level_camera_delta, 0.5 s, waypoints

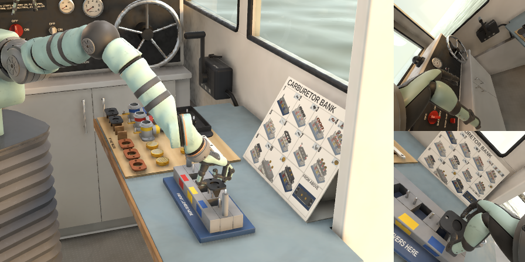R 45 678 1257, -3 100 9, 95 0 32, 26, tips 13 13 91, 13 66 91, 5 38 53. L -669 403 2164, 0 100 0, -63 0 -78, 81, tips 13 10 103, 18 -89 104, 3 -89 105. Base. Camera 786, 0 39 92, 100 0 0

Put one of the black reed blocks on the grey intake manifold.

R500515500500500500485t500507499i501493498m500500500 L500500500500500500500 B500500500
